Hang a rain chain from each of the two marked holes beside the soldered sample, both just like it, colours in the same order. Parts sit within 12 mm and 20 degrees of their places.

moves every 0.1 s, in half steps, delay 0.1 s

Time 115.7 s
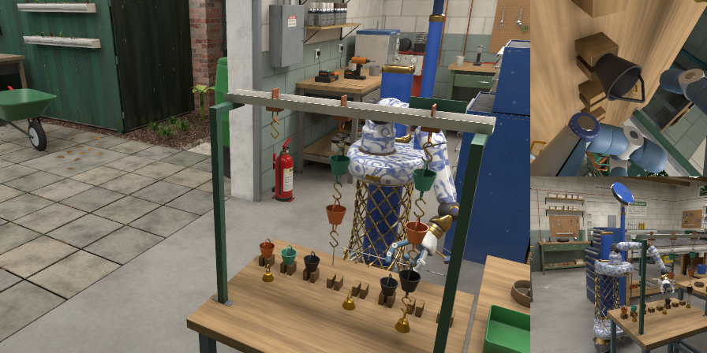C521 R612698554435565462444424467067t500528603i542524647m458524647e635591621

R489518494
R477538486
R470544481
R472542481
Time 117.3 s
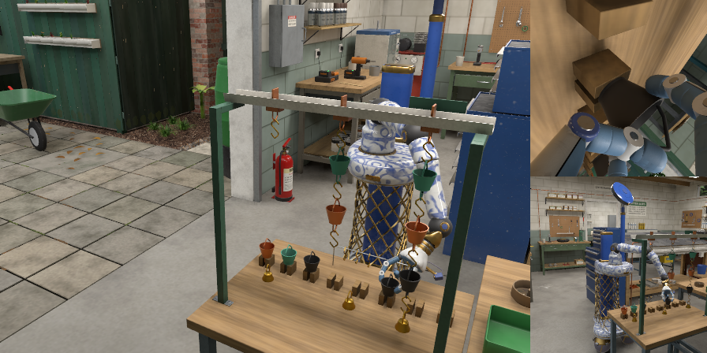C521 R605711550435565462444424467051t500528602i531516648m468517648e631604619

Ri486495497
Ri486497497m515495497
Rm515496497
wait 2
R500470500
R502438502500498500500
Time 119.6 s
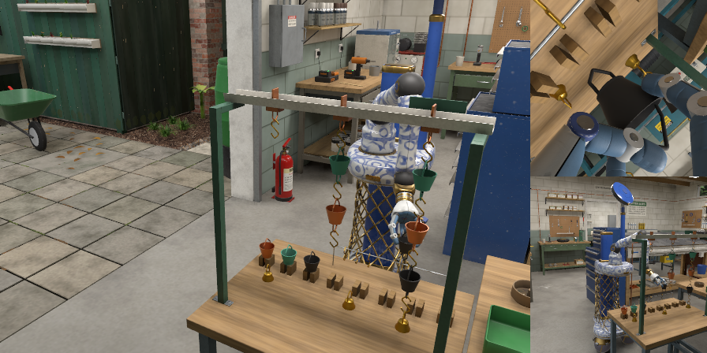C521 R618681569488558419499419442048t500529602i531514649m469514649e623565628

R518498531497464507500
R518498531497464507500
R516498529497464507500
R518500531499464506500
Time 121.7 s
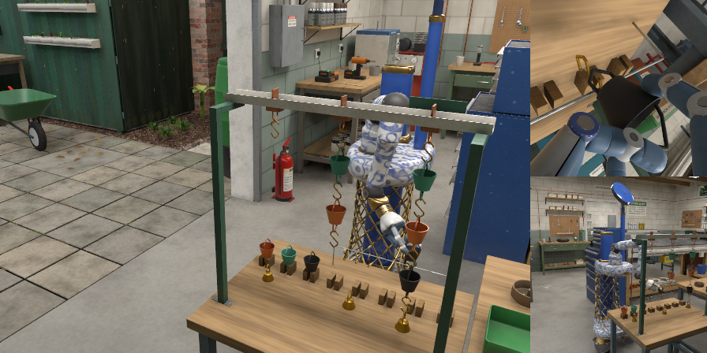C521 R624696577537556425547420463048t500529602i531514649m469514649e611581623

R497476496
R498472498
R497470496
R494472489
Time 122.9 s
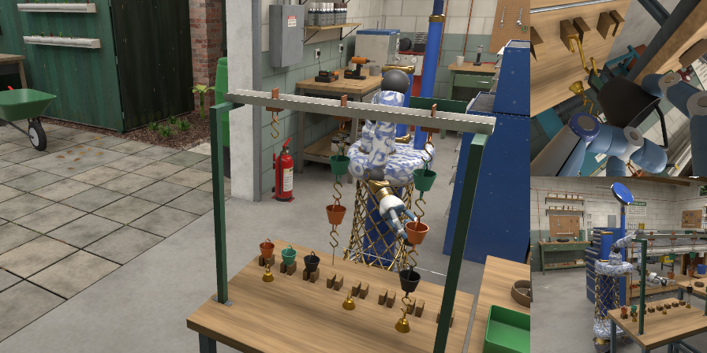C521 R618676569530554421543419461048t500529602i531514649m469514649e611563630

R485512485489538494500e525530481
R483512487489538496500
R483514485491538496500
R482514483491538496500
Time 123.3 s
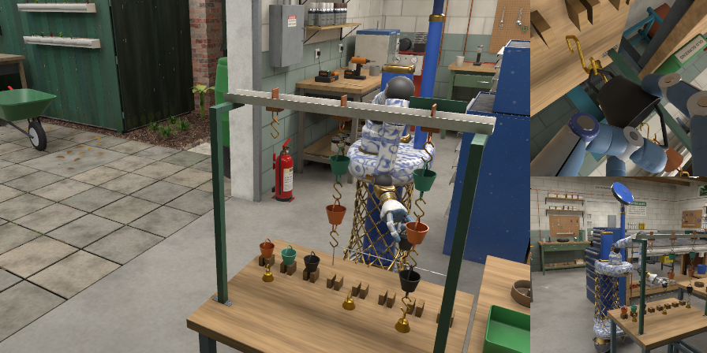C521 R614678565509547412528414457048t500528603i531514649m469514649e615568627

R484514483489536496500
R485514485489536496500
R483514485491538496500
R482512481491538496500
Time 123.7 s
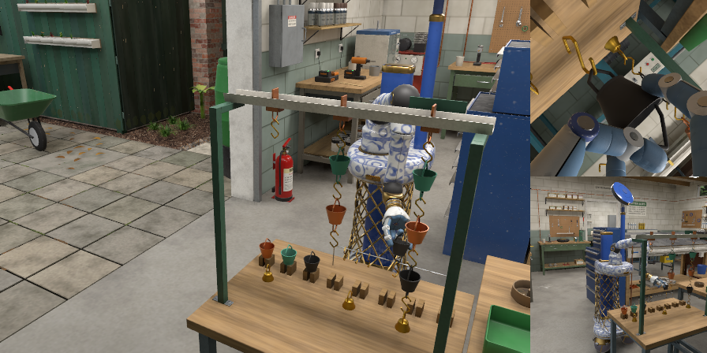C521 R609681561487541410513410458048t500529602i531514649m469514649e619575624

R482508479493538493500
R477506478497538493500
R477504474498536492500
R476502470502536489500
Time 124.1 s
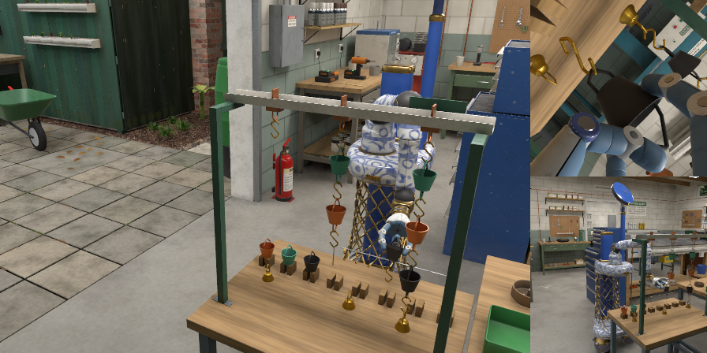C521 R604683557463538415497408461048t500528603i531514649m469514649e622580622

R472498469504536489500
R469494467506536489500
R469492467508534486500
R466490464509534484500
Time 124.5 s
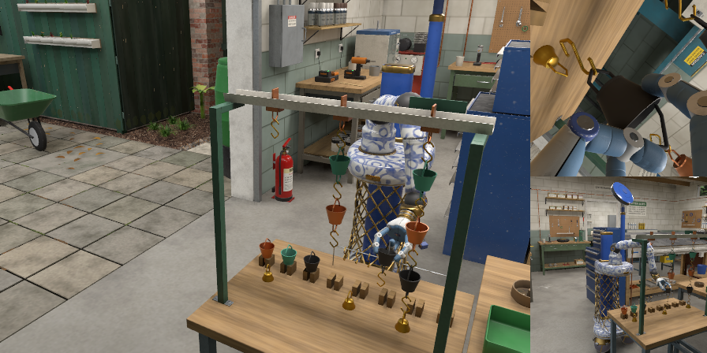C521 R597684551445543428479410462048t500529602i531514649m469513649e623580622

R466490464511532484500
R466490464511532486500
R466490464509532486500
R463502466509532484500
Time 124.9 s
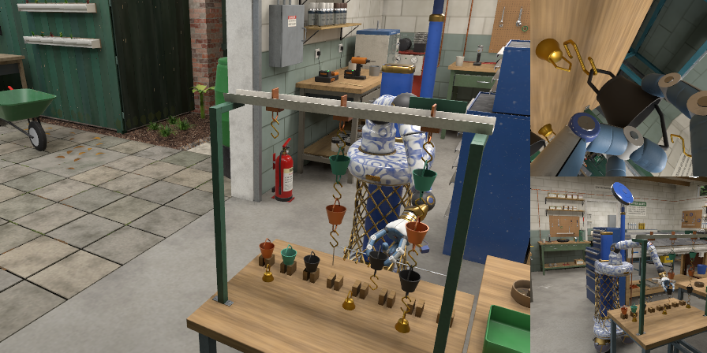C521 R590682543435555447460417463048t500528602i531514649m469514649e619581622

R460516473509530486500
R469532490507518493500
R482538503
R493526505
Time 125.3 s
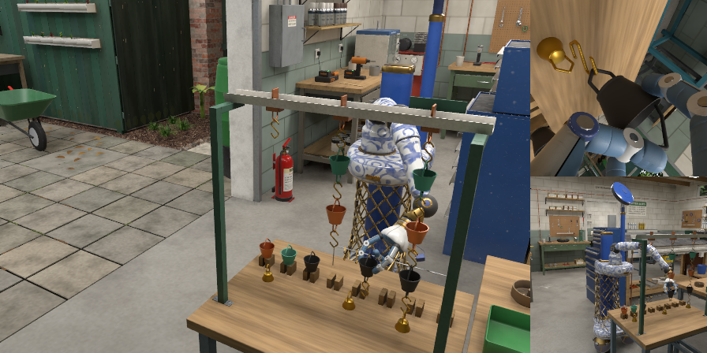C521 R582686538432564465445423467048t500528602i531514649m469514649e614591620

hold
hold
hold
hold
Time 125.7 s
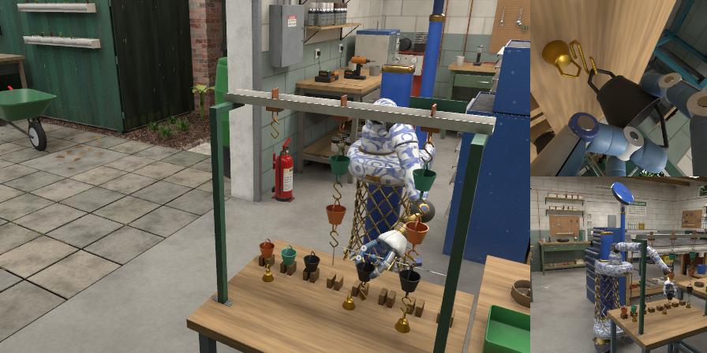C521 R581689539432564465445423467048t500528602i531514649m469514649e614594620

hold
hold
hold
hold
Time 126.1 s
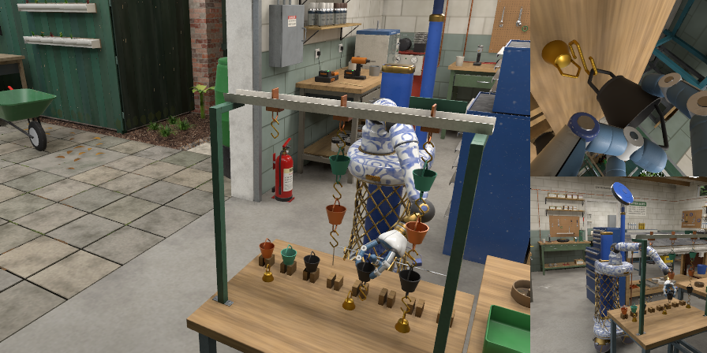C521 R581689539432564465445423467048t500529602i531514649m469514649e614594620

hold
hold
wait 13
R491506508500498500500
R484510513500496500500
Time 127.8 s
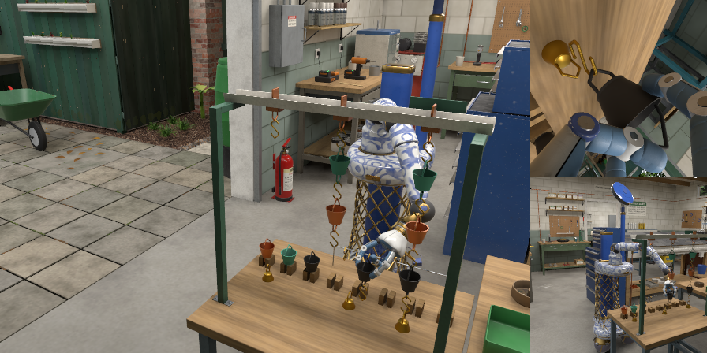C521 R581689539432564465445423467048t500529602i531514649m469514649e614594620

R481508516
R481504516
R480502514
R480500512
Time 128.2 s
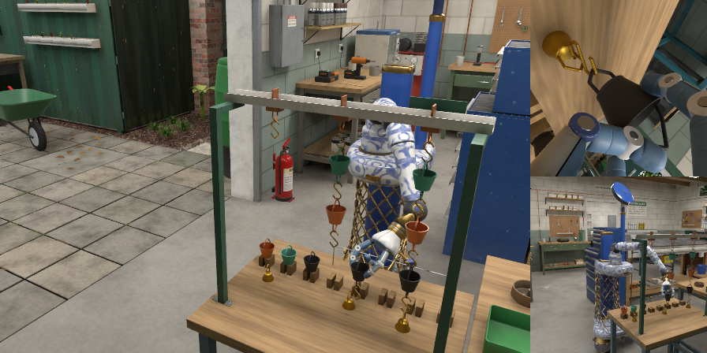C521 R577691542432564463446423466048t500528603i531514649m469514649e612592620

R482498512
R486496511
R490490510
R491484508
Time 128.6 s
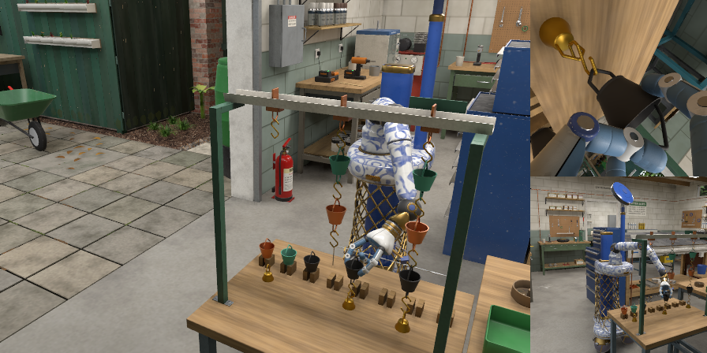C521 R574690544432564463446423466048t500529602i531514649m469514649e610590621

R494478503
R498470500
R496452501
R488430502500498500500
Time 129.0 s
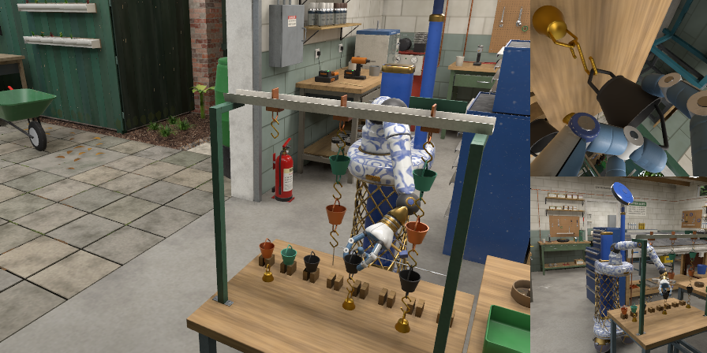C521 R573685545432564463446423466048t500528602i531513649m469513649e609585622

R466424505500494500500
R444426507500492500500
R434434509502492500500
R437440510500492500500
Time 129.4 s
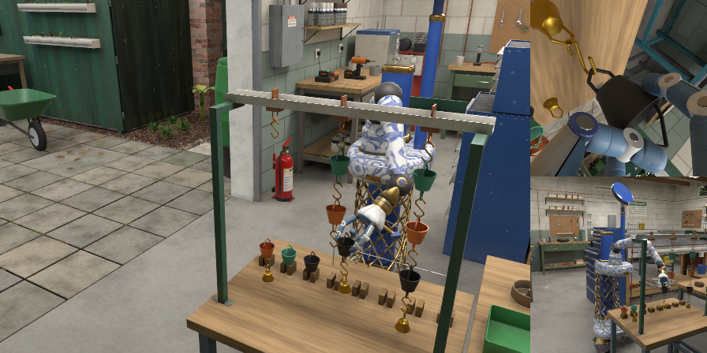C521 R564669546434564460447423464048t500529602i531513649m469513649e605572626

R451454508500494500500
R466468505500496500500
R482484501
R494494501
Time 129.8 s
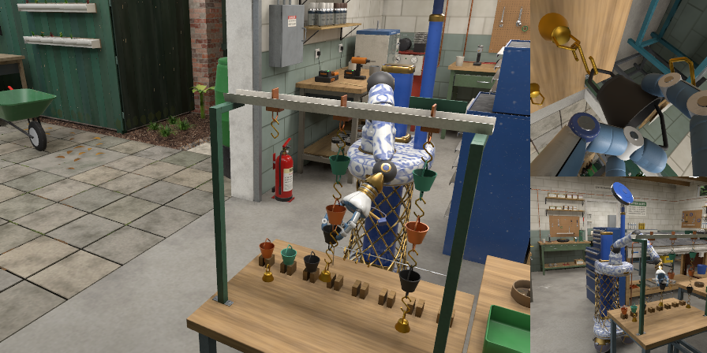C521 R555661547436564458449423461048t500528602i531513649m469513649e599564632

hold
hold
hold
hold
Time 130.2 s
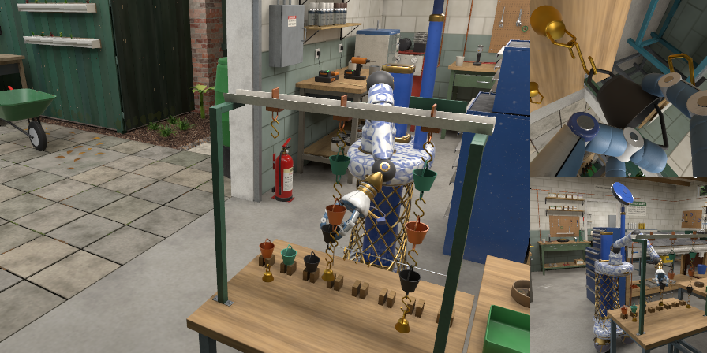C521 R554661547436564458449423461048t500528602i531513649m469513649e599564632

hold
hold
hold
hold
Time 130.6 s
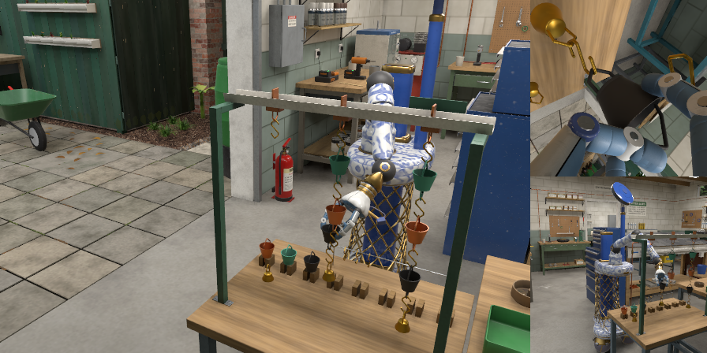C521 R554661547436564458449423461048t500528602i531513649m469513649e599564632

hold
hold
hold
hold
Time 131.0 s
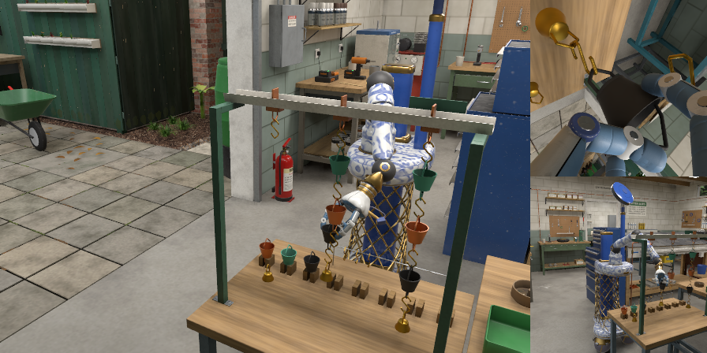C521 R554661547436564458449423461048t500528603i531513649m469513649e599564632

hold
hold
hold
hold
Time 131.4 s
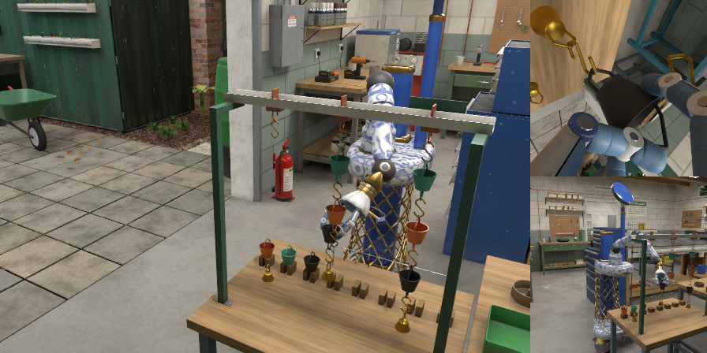C521 R554661547436564458449423461048t500529602i531513649m469513649e599564632

hold
hold
R498514492507500505500
R496530480514500509500
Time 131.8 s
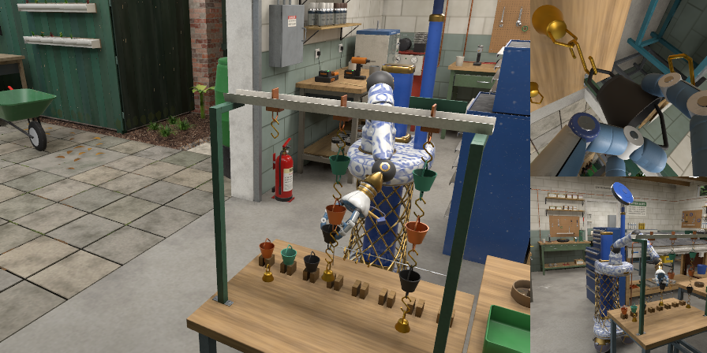C521 R554661547436564458449423461048t500528602i531513649m469513649e599564632

R491540465517498513500
R488536458516498511500
R483522456509500506500
R480506461503500504500
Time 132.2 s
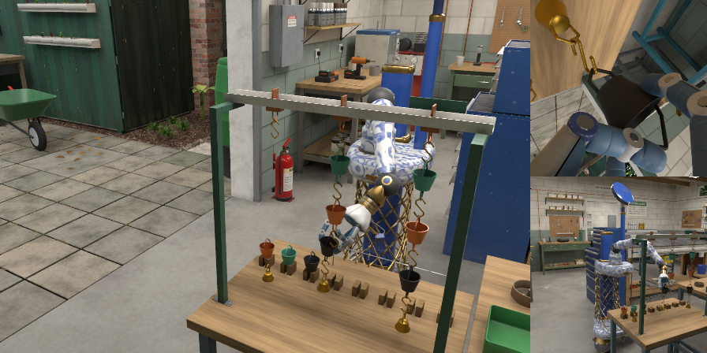C521 R552669540431564466455425451048t500529602i531513649m469513649e599577626

R490496471
R504492481
R512494488498500498500
R513500491495500497500
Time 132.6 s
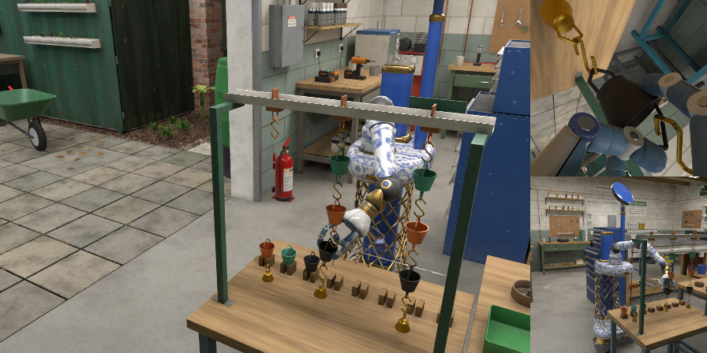C521 R551668534431564466455425451048t500528602i531513649m469513649e599585624

R513508491491500496500
R513514491486500492500
R511520492484500491500
R509520492484500493500
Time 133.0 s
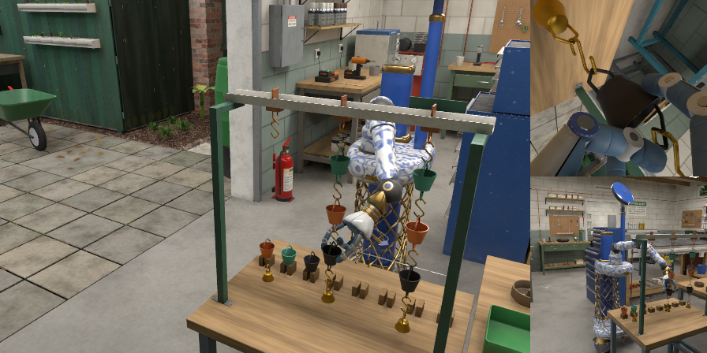C521 R554671532434564461451424457048t500528602i531513649m469513649e599586624

R505512495489500496500
hold
R500498500
hold
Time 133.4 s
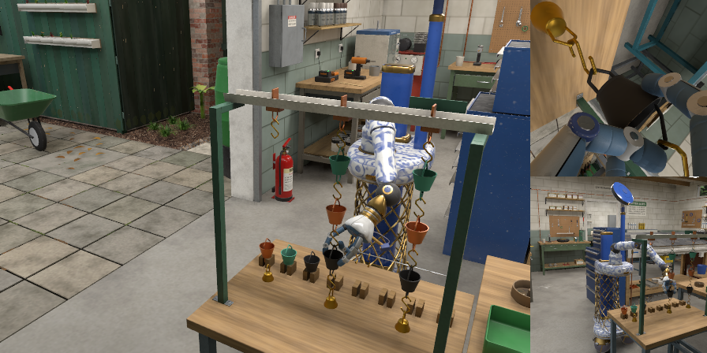C521 R554673531435563457449423462048t500528602i531513649m469513649e600586623

hold
hold
hold
hold
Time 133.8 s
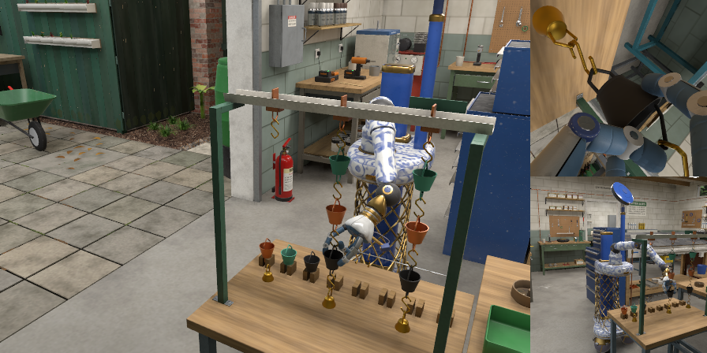C521 R554673531435563457449423462048t500528603i531513649m469513649e600586623

Ri509505500m490506500
Ri517510500m483510500
Ri518510500m482510500
R500500502i513509498m488508498
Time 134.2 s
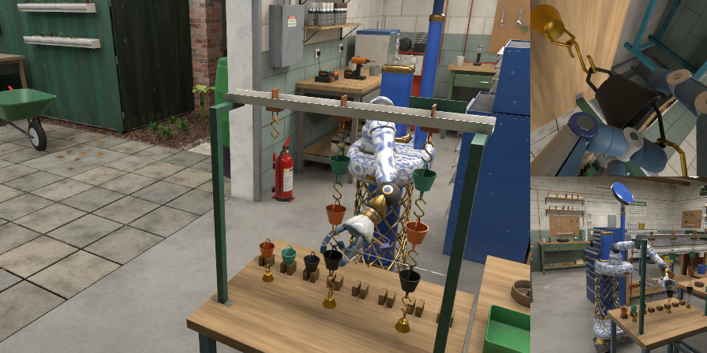C521 R554673531435563457449423462064t500529602i541519649m458520649e600586623

Ri501503498m500503498
Ri495501498m505501498
R500500500m505500499
hold
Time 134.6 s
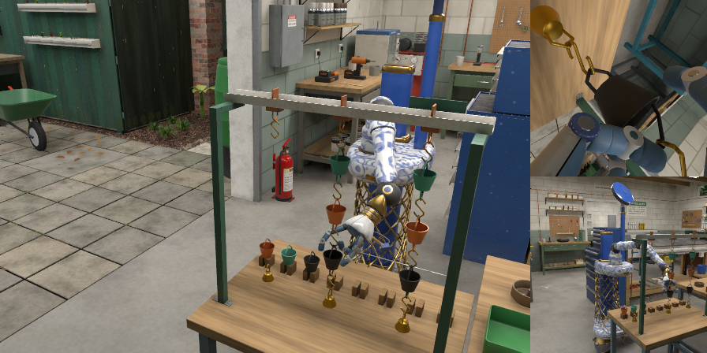C521 R555673531435563457450423462071t500528602i545525647m455524647e600586623

Ri498500500m502500500
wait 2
R523500516
R550500535
R564500557502498498500
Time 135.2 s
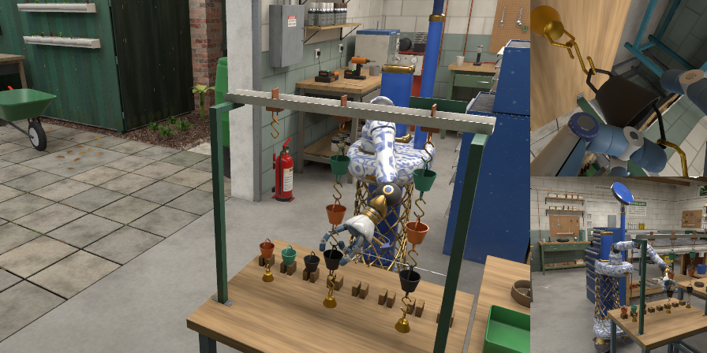C521 R556673532435563457449423462068t500528603i542525647m458524647e601585623

R557504574502494498500
R510512584504490497500
R458518586505486495500
R424520582505486493500
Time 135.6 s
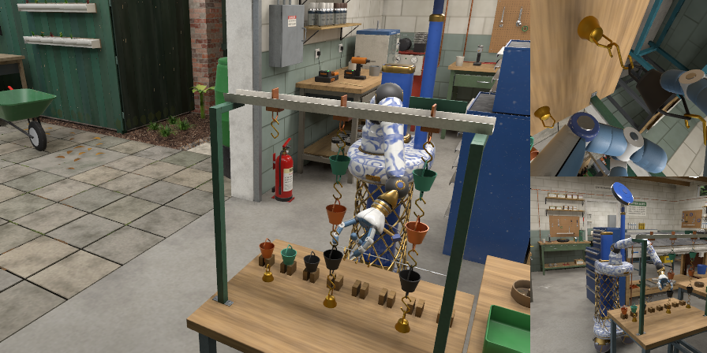C521 R566674546438564454451423459068t500529602i542525647m458524647e605572627

R417520577505488493500
R420520579505492495500
R425520584503496495500e420490540
R438518591500504498500e427490543
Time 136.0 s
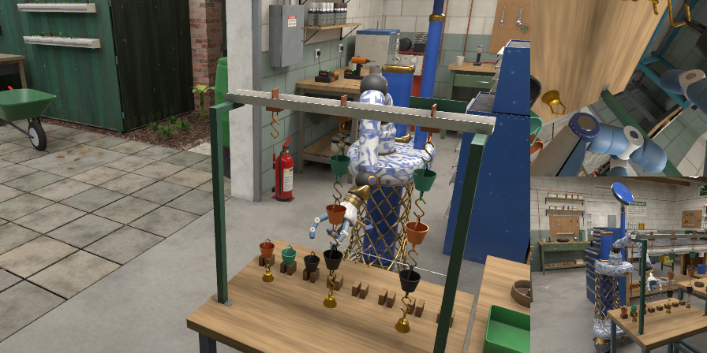C521 R549679563445568451452427452068t500528603i542525647m458524647e592566633

R452516597498510500500
R469518602496518501500
R479524604496526503500
R485544589496526503500
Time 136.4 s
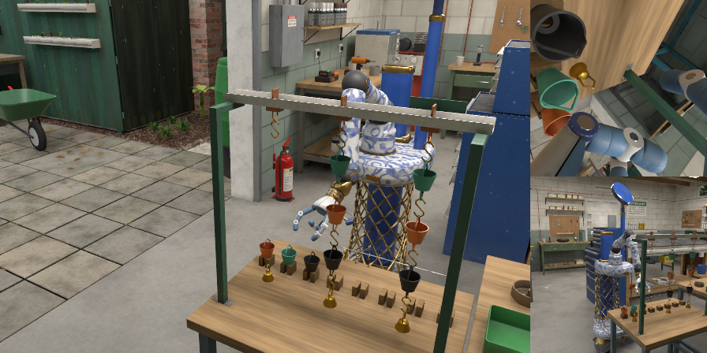C521 R538683584442567454448426457068t500529602i542525647m458524647e579565641

R486562566496520503500
R488564535498512502500
R490554510
R496530499
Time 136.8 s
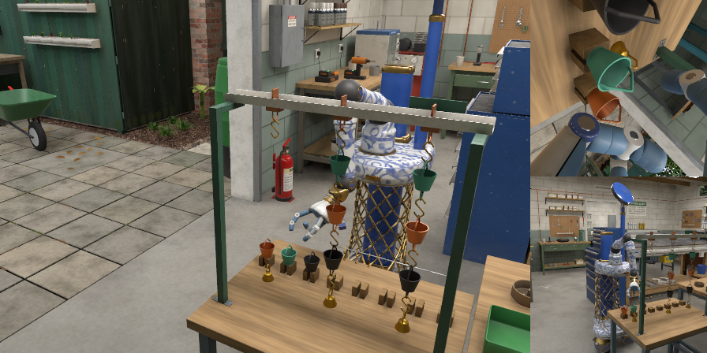C521 R535694599435565461444424467068t500528602i542525647m458524647e573574640

R500510498
hold
hold
R488518492
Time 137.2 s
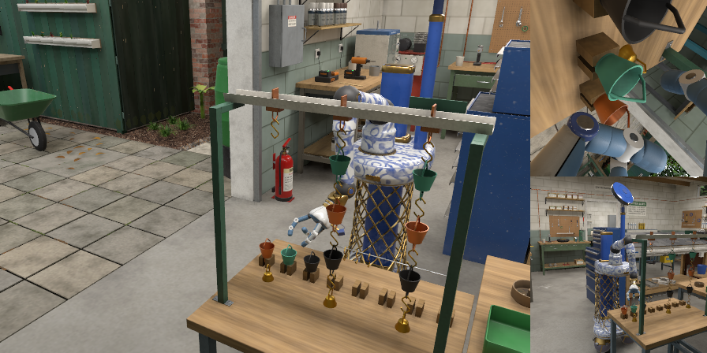C521 R534698599435565462444424467068t500528602i542525647m458524647e573578639

R477536484
R472542481
R474540483
R479534486
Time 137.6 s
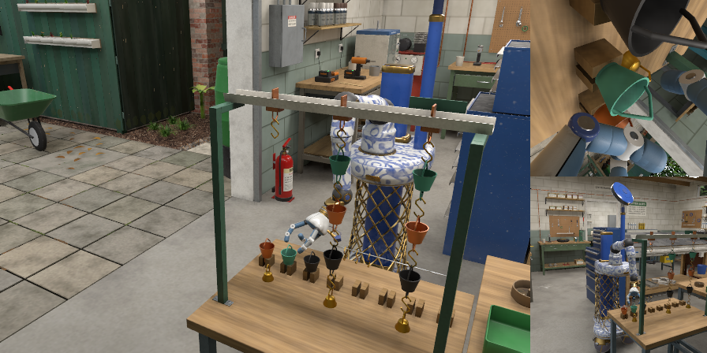C521 R530704596435565462444424467068t500528602i542525647m458524647e571584638

R484526491
R493514497
hold
R500500500
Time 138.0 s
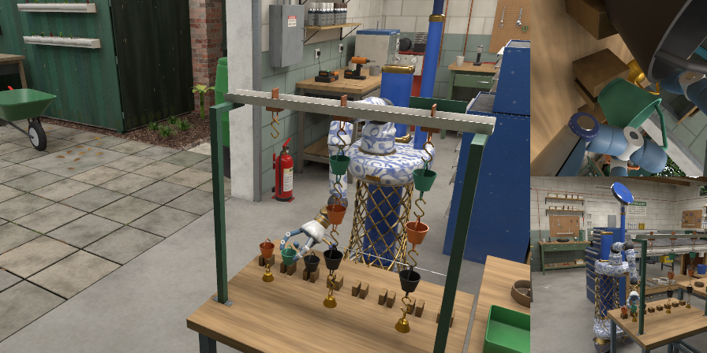C521 R527710594435565462444424467068t500528603i542525647m458524647e570590637

R500500500
Ri492495500m508495500
Ri485491500m515491500
Ri485491500m515491500
Ri487493500m513493499
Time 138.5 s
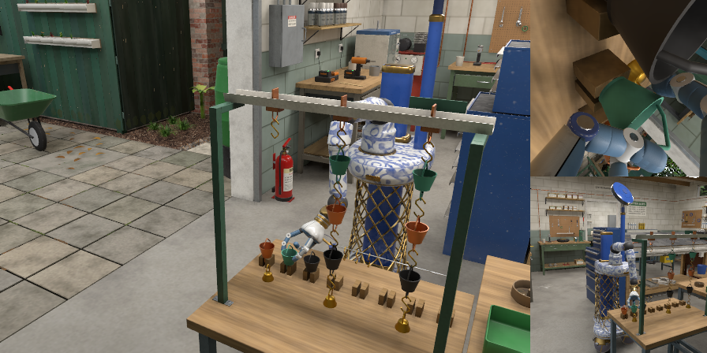C521 R527710594435565462444424467054t500529602i533519647m466519647e570591637

Ri485493498m517492497
Ri484493497
Ri484495497
Ri485496497
